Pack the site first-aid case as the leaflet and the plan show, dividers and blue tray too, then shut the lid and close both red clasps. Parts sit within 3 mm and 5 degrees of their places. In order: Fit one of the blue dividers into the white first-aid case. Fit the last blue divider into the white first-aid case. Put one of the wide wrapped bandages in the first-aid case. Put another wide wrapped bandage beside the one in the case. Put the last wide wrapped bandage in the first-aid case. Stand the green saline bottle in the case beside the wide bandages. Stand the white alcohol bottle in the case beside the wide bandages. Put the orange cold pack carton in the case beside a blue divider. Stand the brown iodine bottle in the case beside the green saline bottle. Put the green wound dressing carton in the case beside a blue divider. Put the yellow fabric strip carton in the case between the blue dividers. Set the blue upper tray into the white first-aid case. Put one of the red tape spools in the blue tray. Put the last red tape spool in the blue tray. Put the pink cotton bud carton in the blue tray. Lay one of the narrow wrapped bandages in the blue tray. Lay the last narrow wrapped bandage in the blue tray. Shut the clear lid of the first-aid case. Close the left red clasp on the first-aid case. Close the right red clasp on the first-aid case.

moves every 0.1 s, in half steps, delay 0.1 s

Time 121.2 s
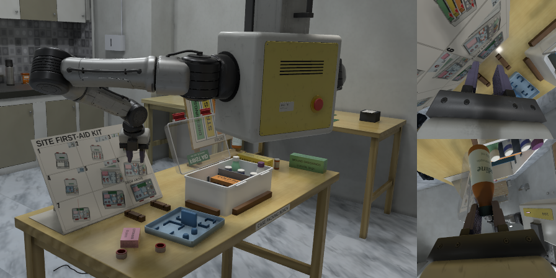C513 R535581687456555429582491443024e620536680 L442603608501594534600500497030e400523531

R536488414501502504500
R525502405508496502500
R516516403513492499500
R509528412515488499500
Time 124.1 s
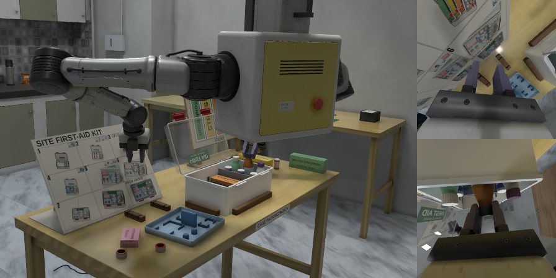C513 R543610655473571435592500462024e629543675 L442603608501594534600500497030e400523531

R500512502
R500510502
R500510500
R500510500
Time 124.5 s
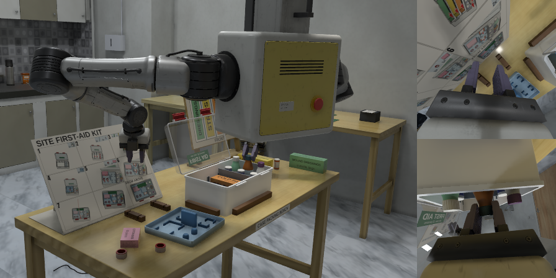C513 R543612655473571435592500462024e628544675 L442603608501594534600500497030e400523531

R500510500
R500510500
R500510500
R500512500
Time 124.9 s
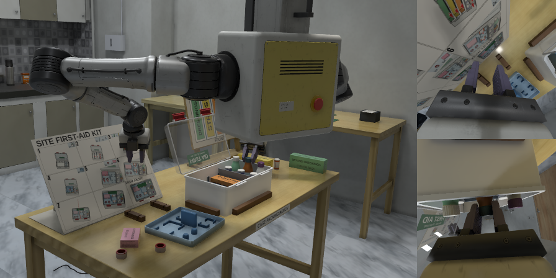C513 R542615655473571435592500462024e628545675 L442603608501594534600500497030e400523531

R500508500
R500504500
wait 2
R500500500500500500510
R500500500500500500506
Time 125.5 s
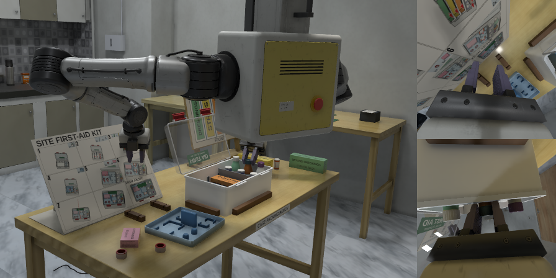C513 R542616655473571435592500462024e627546675 L442603608501594534600500497030e400523531

hold
hold
hold
hold
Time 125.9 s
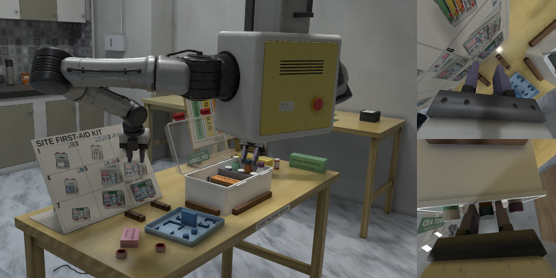C513 R542616655473571435592500462034e627546675 L442603608501594534600500497030e400523531

hold
hold
hold
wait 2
R500492500
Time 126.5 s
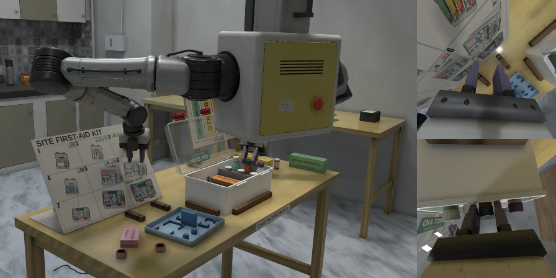C513 R542616655473571435592500462030e627546675 L442603608501594534600500497030e400523531

R500484500
R501474502
R506466508502496500538
R518468517506490501500
